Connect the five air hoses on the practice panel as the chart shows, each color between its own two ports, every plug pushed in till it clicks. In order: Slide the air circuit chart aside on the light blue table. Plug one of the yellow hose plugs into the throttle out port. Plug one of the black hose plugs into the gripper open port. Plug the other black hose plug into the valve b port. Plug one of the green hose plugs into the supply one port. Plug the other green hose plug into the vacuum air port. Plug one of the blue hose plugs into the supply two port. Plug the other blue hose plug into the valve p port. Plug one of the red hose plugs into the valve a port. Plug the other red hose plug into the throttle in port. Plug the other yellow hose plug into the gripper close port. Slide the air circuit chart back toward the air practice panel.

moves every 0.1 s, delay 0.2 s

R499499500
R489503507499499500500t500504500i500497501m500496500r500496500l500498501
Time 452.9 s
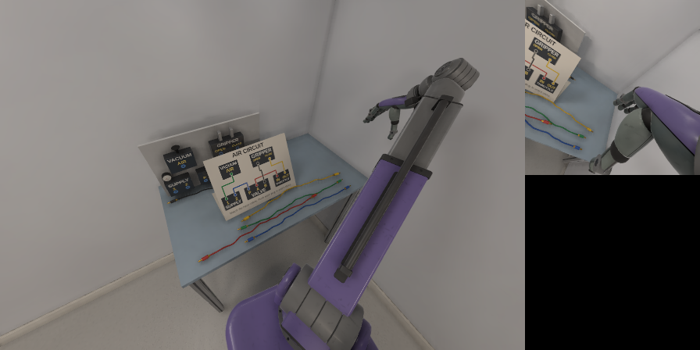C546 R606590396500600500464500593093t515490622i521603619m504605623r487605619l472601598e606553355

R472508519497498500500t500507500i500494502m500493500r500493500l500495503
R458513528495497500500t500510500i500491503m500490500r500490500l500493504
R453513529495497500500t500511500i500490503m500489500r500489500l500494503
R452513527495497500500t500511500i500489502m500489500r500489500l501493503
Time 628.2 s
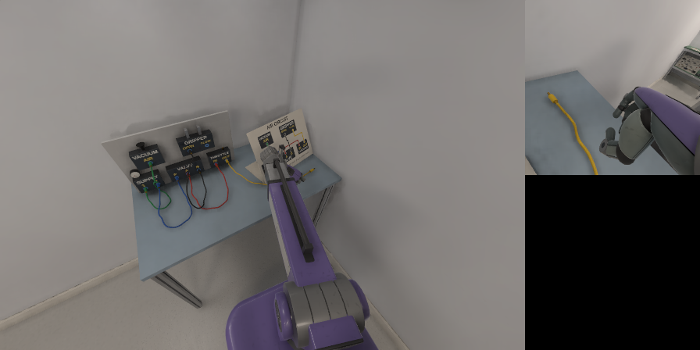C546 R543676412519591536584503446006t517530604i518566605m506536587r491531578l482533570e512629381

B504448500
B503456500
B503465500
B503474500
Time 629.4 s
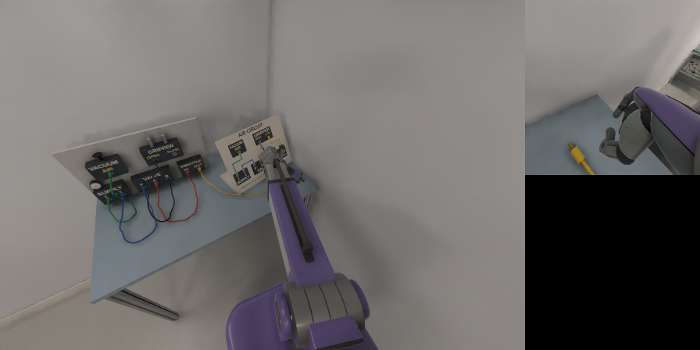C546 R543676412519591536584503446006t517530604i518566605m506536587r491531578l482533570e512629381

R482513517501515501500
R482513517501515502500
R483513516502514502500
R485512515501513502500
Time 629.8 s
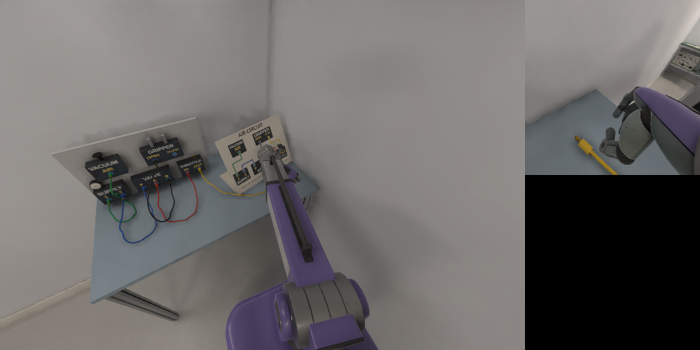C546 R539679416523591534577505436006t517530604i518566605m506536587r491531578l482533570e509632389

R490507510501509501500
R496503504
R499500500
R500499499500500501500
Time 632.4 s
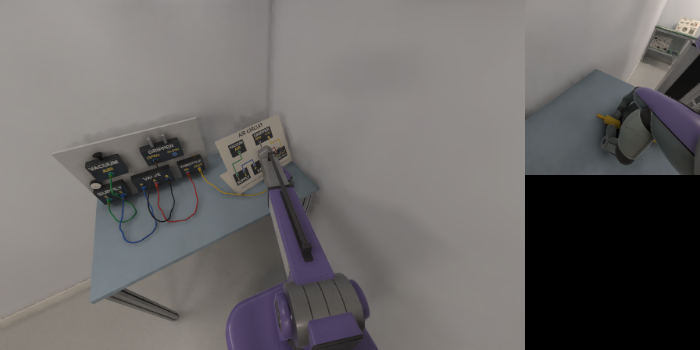C546 R538696426529591530559508419000t518535603i519559602m506535585r491531577l482532569e508645407

Rm500498496r500499496l502500496
Rm500499496r500499496l501499496
Rm501499496r500499496l501499496
Ri500487493m501499496r500499496l500499496
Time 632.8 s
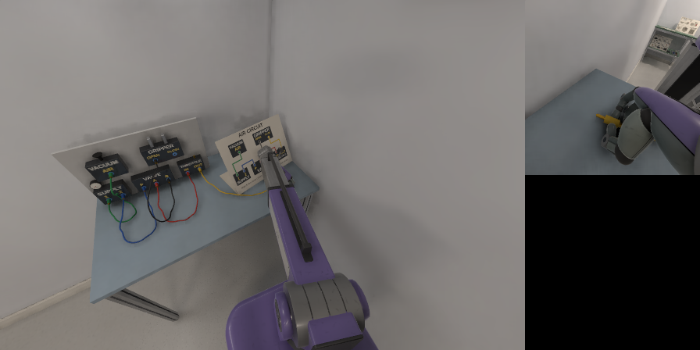C546 R538696426529591530559508419000t519536603i521559603m506533580r492530573l484531563e509645407

R501498500m501499496r500499496
R501492499m500499496r500499496l500500498
R497482495500499500500i501487492m500499496r500500496l500501498
R492472487500496500500t501509494i501490494r500500496
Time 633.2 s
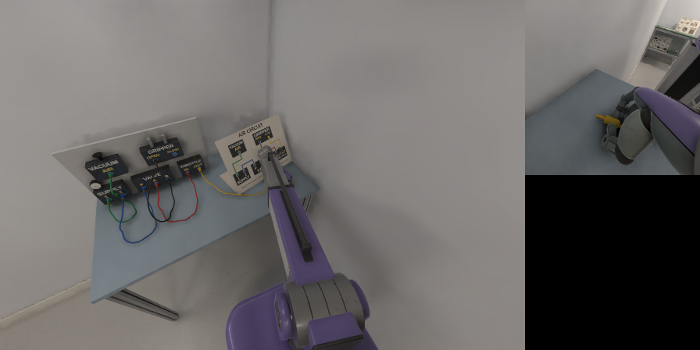C546 R538695426529591530559508419000t518536604i520559603m507532576r492529568l483530559e508645407

R484466479500493500500t500505497i500494497m500500497r500500496
R477465473501491500500
R470466470500489500500t501505496i501493496m500501498
R467468468500488500500t501507496i501491495r500501498
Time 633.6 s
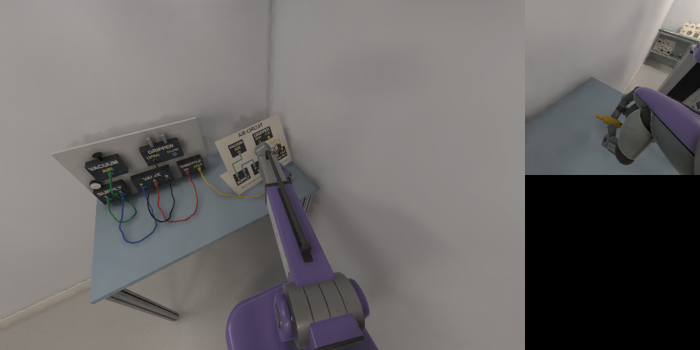C546 R533684421527591532564508424000t518536604i519559604m507531572r492528565l483531556e506637401

R464468468500487500500t501509495i502490494m500501499
R464469468500487500500t501510494i502489493
R464469468500487500500t502512493i503488492
R464469468500487500500t502513492i501487491
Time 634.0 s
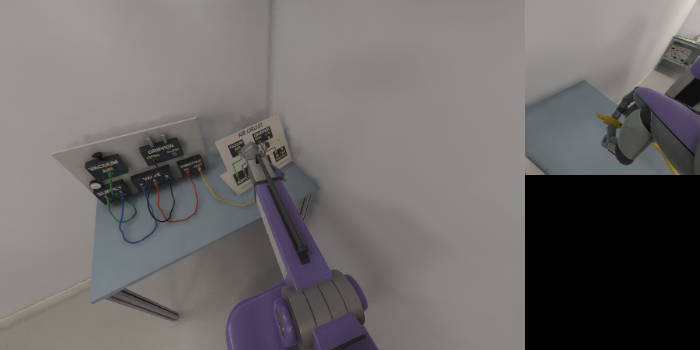C546 R519671408521591536576508436000t518536604i520559604m507532570r492529564l483531556e495626384

R462470470499487500500
R459472473499486500500i503488492
R456475477500485500500
R452477480500484500500
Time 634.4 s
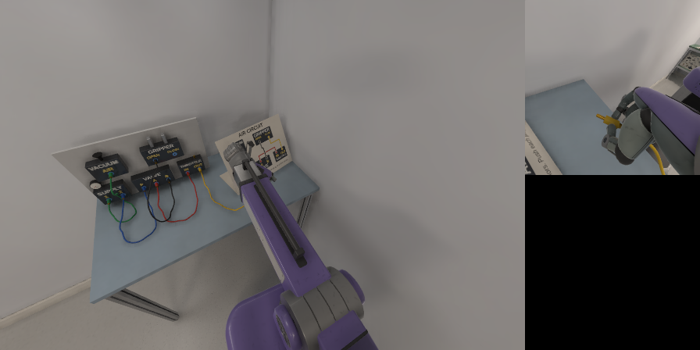C546 R504659396514591539587508451000t518536604i520558603m507532570r492529564l483531556e484615367

R450480485500485500500
R447483489499484501500
R446485492499483501500
R446486493500483501500
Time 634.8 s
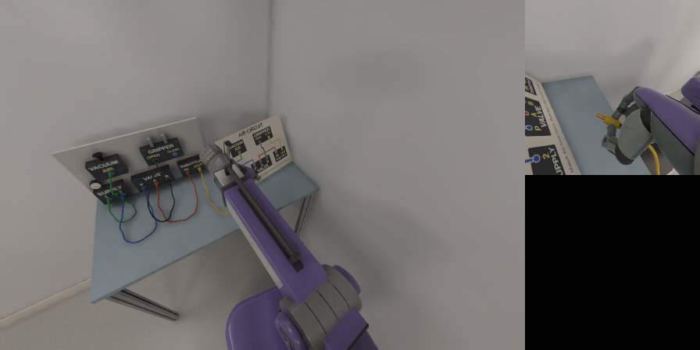C546 R484650389506591542595507470000t518536604i519558603m507532570r492529564l483531556e470608354

R446486494500484501500
R445486494500484501500
R445488498500483500500
R444490502500483500500
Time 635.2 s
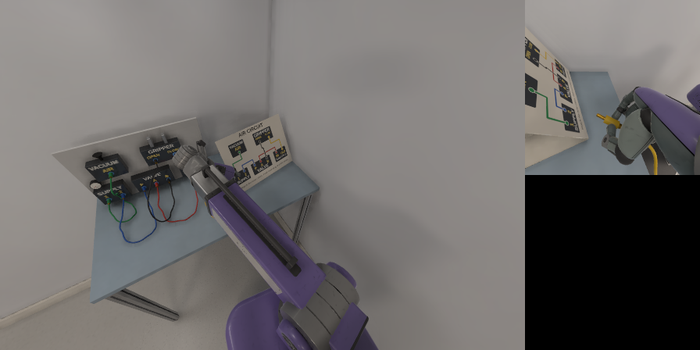C546 R462644386497591541599507492000t518536604i519558603m507532570r492529564l483531556e455603347

R444494509500483500500
R445499516500484500500
R448503522500485499500
R450506526501486499500
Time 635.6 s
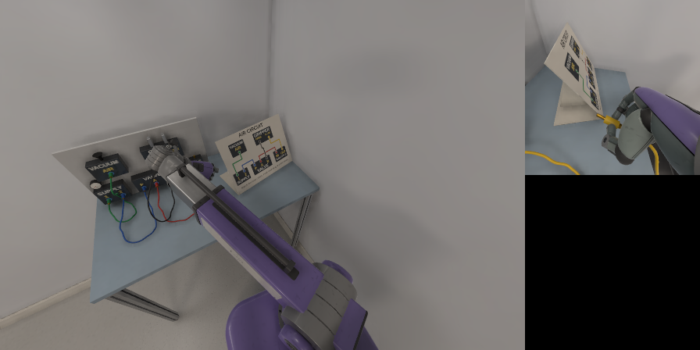C546 R439641387488591539599506515000t518536604i519558603m507532570r492529564l483531556e439600344

R450508529501486499500
R451509530501486499500
R454508532501487499500
R459508533501489499500
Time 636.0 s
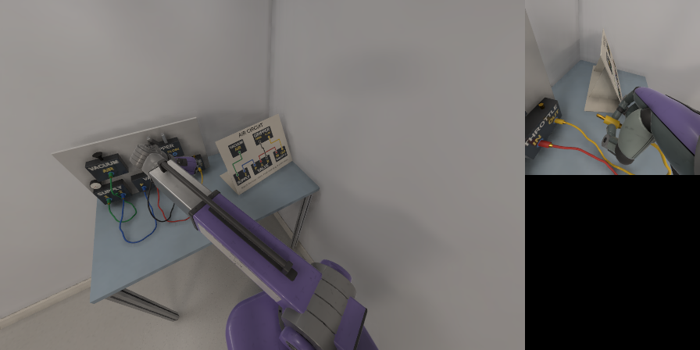C546 R416645399483591537593503536000t518536604i519558603m507532570r492529564l483531556e420602352

R466508534501492499500
R473506534501494499500
R482504527501496500500
R491502516
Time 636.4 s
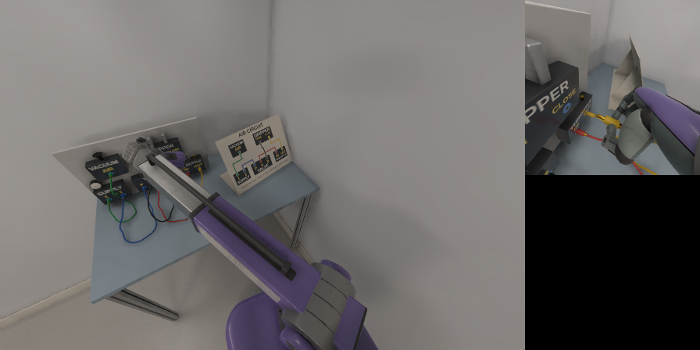C546 R402647410481592535589501546000t518536604i519558603m507532570r492529564l483531556e410605360

R498501507t501514491i502488493
Rt501510494i502492496
Rt500506496i500495498
R501499500
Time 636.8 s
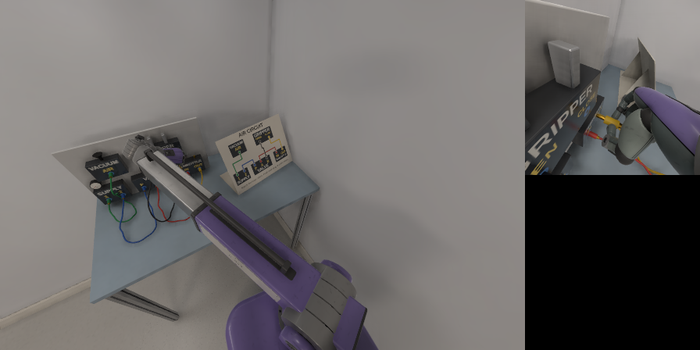C546 R398649416480592535587500549000t517536604i521558603m507532570r492529564l483531556e406606366

Rt502505496
Ri501494497
hold
hold
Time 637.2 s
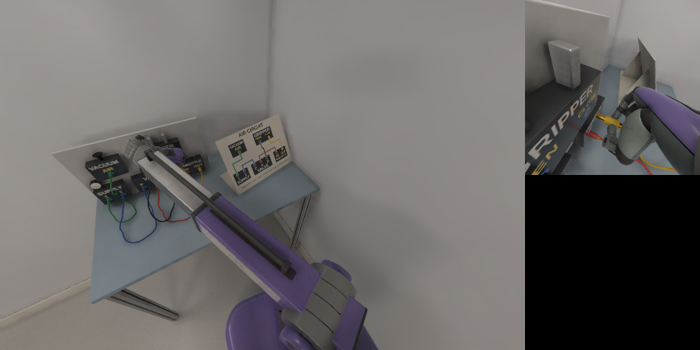C546 R398649416480591535587500549000t518536604i519559604m507532570r492529564l483531556e406606366

hold
hold
hold
hold
R498497504496500498500
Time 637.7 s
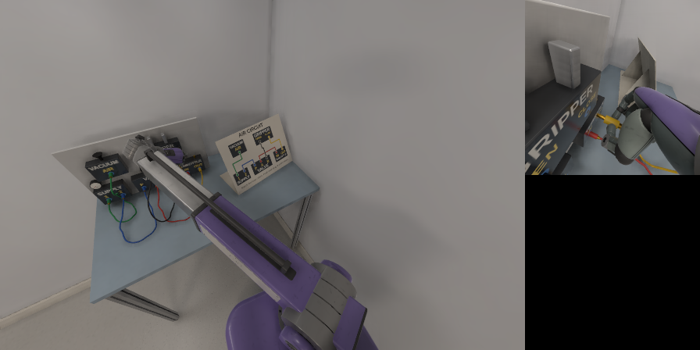C546 R398649416480591535587500549000t518536604i519559604m507532570r492529564l483531556e406606366

R495496508493501496500
R494496510494501496500
R497498507
R499499505
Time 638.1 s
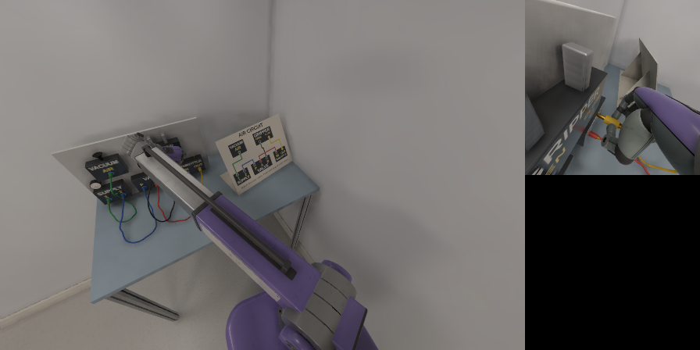C546 R397648418484594530588500548000t518536604i519559604m507532570r492529564l483531556e403605370

R499499504
hold
hold
hold
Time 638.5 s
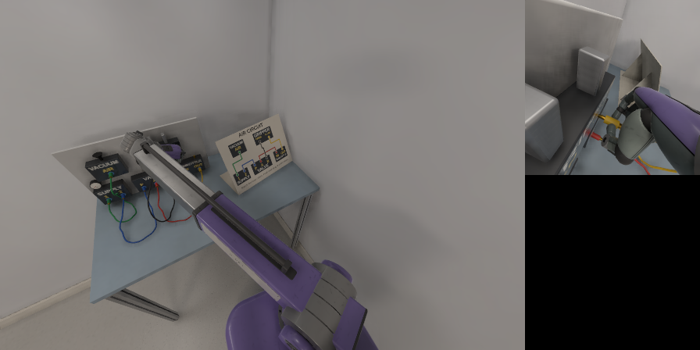C546 R395648420485595529588500548000t518536604i519559604m507532570r492529564l483531556e400604373

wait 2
R500499502t500506496i502492495
R499499504t500509495i502490494
R498499504t500510494i502489493
R498499504t502512493i503487492
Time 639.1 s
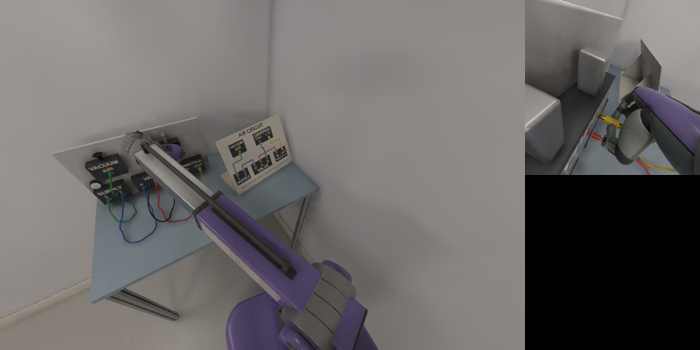C546 R395648420485594529588500548000t518536604i519559604m507532570r492529564l483531556e400604374

R498499504t503514491i504485490
R498500505t503516489i504483488
Rt503519488i504482487
Rt504520486i505481485
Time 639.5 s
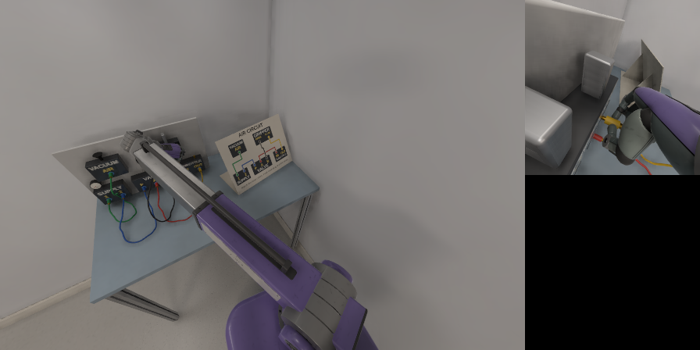C546 R394648422485594529588500548000t517536604i519558603m507532570r492529564l483531556e399604375

hold
R499499501500500500500
hold
R498500502
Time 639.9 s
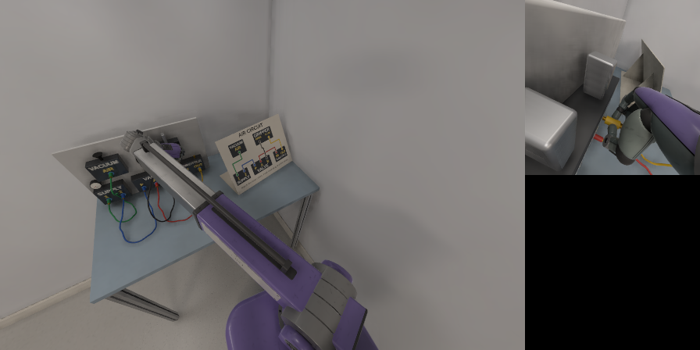C546 R394648422484594529588500548000t517536604i519558602m507532570r492529564l483531556e399604375

R497501504
R496501506
R496501506
R495502507
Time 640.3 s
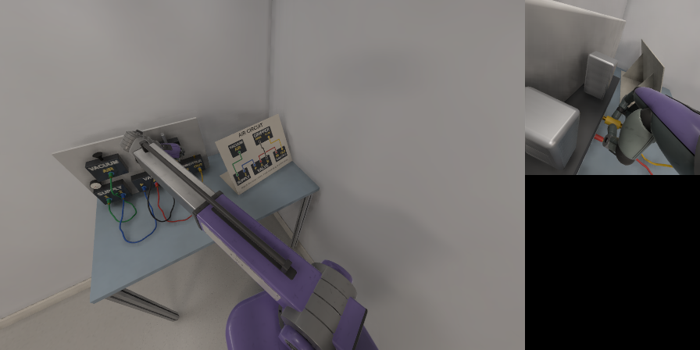C546 R394648422485594529588500547000t517537604i519558602m507532570r492529564l483531556e398605376

R494502507
R494502508
R495502506
R495502506
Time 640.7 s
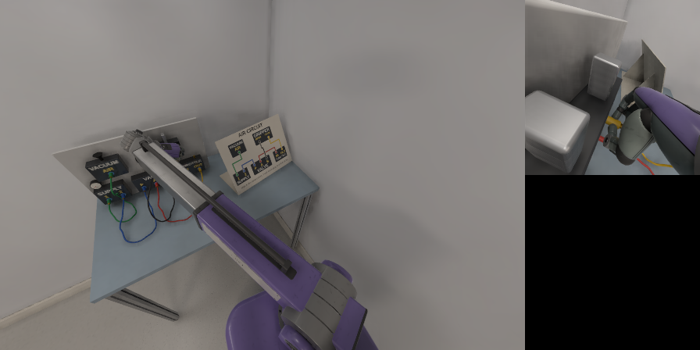C546 R393648424485594530588500547000t516537604i519558602m507532570r492529564l483531556e397605377

hold
hold
hold
R497502502t502511494i502490494r500500499
R499502499t501500500i500499500r500499500
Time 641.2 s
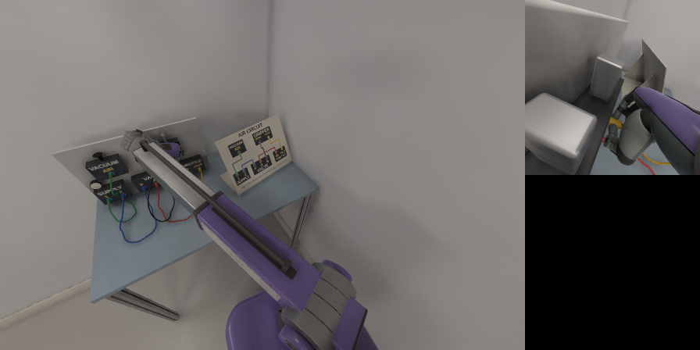C546 R393648424484594530588500547000t516537603i519558602m507532570r492529564l483531556e397605378

R499502499t500499500i500501500r499500500
Rr500500499
R499501500t500498500r500501500
Rt500498500i500499500
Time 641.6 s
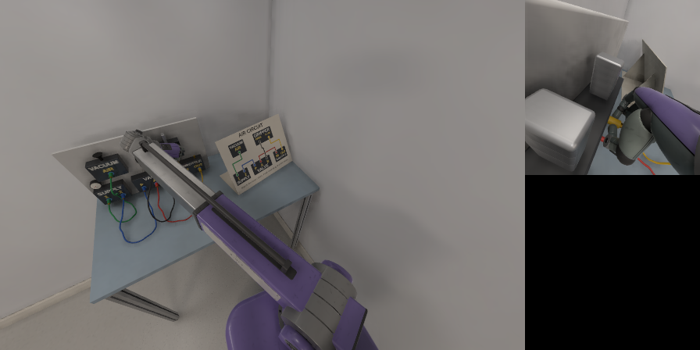C546 R393648423484594530588500547000t516536604i519561603m507533570r492529565l483531556e398605376

Rt500494501i500503501m500500501
R500500498t501494502i499504502m500500503r500500506l499501504
R504495493t501496500i499505502m499502511r499501507l500500505
R509489487i499504502m499502509r499501505l500500510
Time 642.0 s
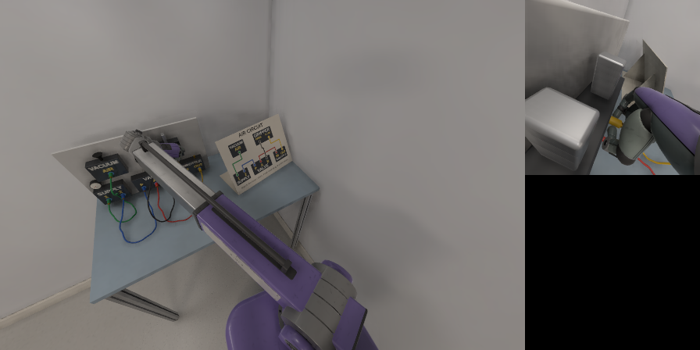C546 R393649423485594529588500548000t516533604i519563603m507533570r492529565l483531557e398605376

R515484482500499501500t501500499i499502501m500501507r499502508l500501507
R518482479501497503500i500499500m500501506r500500505l500500506
R523479477502494505500m500501506r500501504l500500505
R527477476502492506500r500501502l500500504
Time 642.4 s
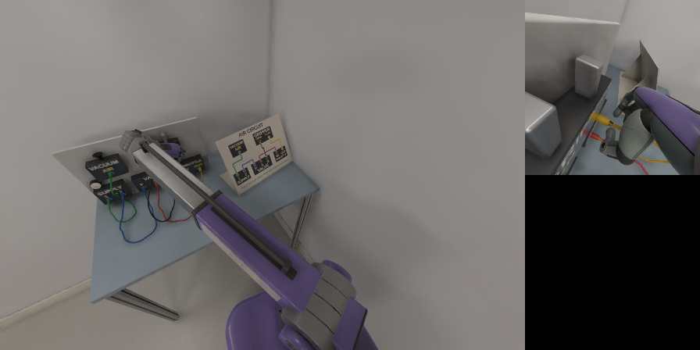C546 R396645418483594529587500549006t517530604i517568606m507534580r491531575l482532565e401602372

R528477477501491506500m500501503
R526479480501492505500i500499500m500501502l500501502
R518486486501495504500m500502502
R509493493
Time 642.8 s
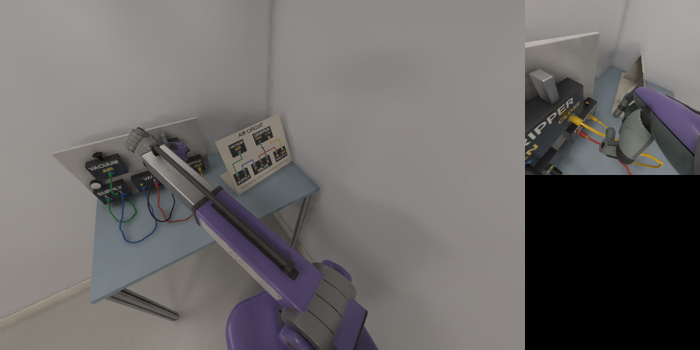C546 R407635408472592529580506559006t517530604i518566605m507535586r491532578l482532570e420594358

hold
hold
hold
hold
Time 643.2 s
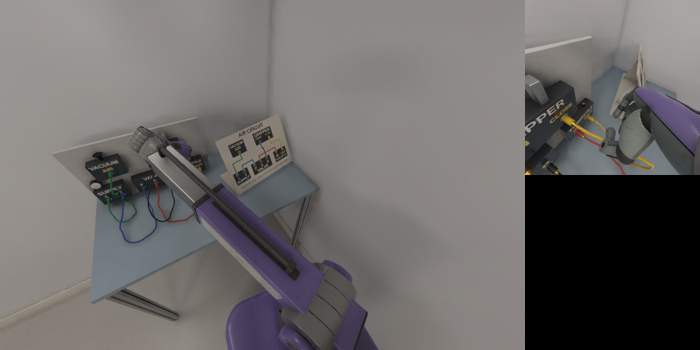C546 R409634406470591529579508560006t517530604i518566605m507537587r491532578l482532570e423592356

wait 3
Rt500499501i500501502
Rt501494507i499509510m499505507r500501503l500501502
Rt501480516i499523515m498519526r498511525l498505515
Rt501470517i501532512m496547535r496539542l494523531
Rt499469511i503528504m498555528r497563538l490552531
Rt497477504i503514500m500545513r498562518l491559517
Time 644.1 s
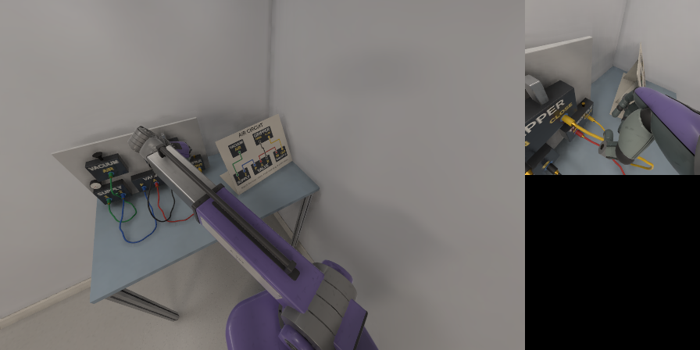C546 R409634406470591529579507560019t518524611i517575615m506541596r491533584l482533573e423592356

Rt497488500i503507498m501526501r499536502l495544501
Rm501515499r500517496l499524493
Rt499498499m500508499r500507498l500511495
R508492501499495500500t500502500i501497501m500496500r500500499l501496502
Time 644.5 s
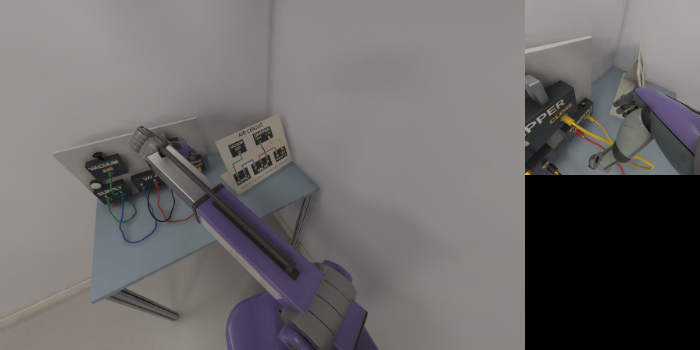C546 R409634406470591529579507560092t516492623i520601620m504597624r487598621l472591604e423592356

R519479503497488500500t500506500i500494502m500489500r500494500l500491504
R529469504496483500500t500510500i500491503m500488500r500490500
R532468505495481500500t500511500i500490503m500489500r500489500l500493503
R532470507495480499500t500511500i500490502m500490500r500489500l501493502
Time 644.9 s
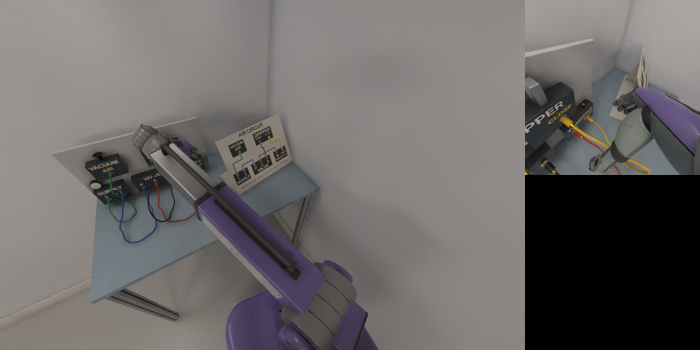C546 R412630407468592525575508566092t515493622i521601620m504598623r487601620l472594602e428589357

R530475510495480499500t500511500i500489501m500489500r500489500l501492502
R529480513496480499500t500510500i500489501m500489500r500489500l500491502
R529485516496480498500t500508500i500494500m500495500r500490500
R528489518496480497500t500507500i500494500m500495500r500496500l500497501
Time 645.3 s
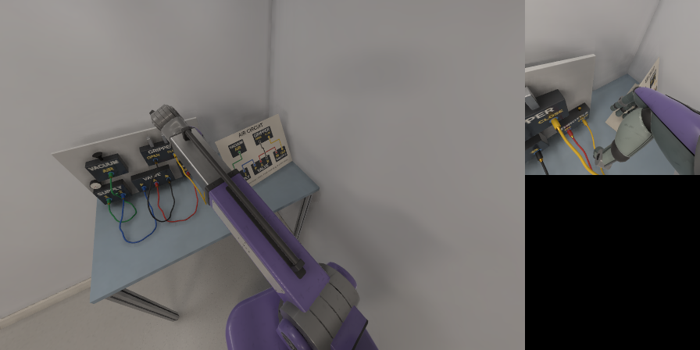C546 R424619409464593509555513583066t515506622i521588623m504585623r488588620l473585605e445578362

R527493520496480497500t500507500r500496500
R526495520496480497500t499500500i500499500m500499500
R527497521497481497500t500507498i500493500m500496499
R527497522497480497500t500498500i500498500m499500500
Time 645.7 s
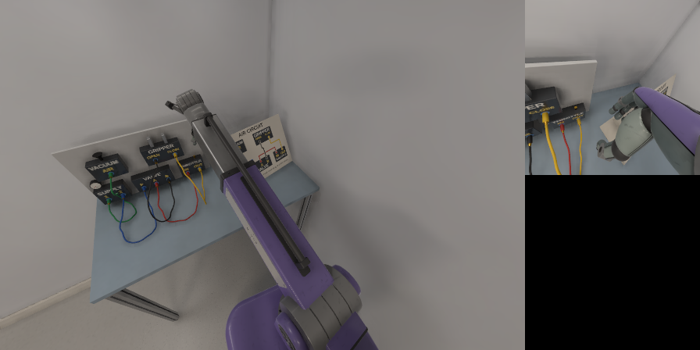C546 R434615415468594493530517594048t515516622i521580623m504578623r488579620l472579607e459573372

R527498522498480496500t500501500
R526498521498481496500t500499500m500501500
R525498521498481496500t500501500
R525497521498480496500
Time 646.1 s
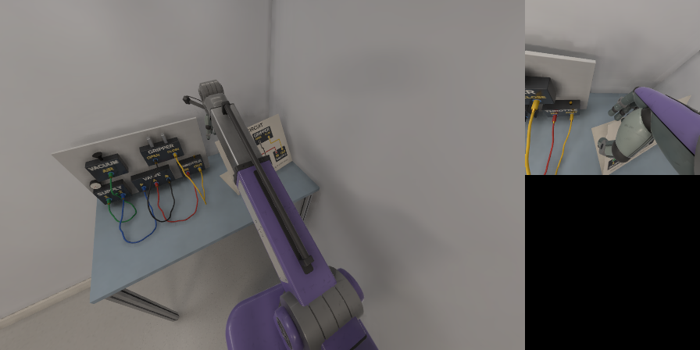C546 R445614424476595481503521598044t515517622i521576623m504576623r488577620l472579607e471570385

R525497521499480495500
R526498521499481495500
R525499522499481495500
R525500523499480496500
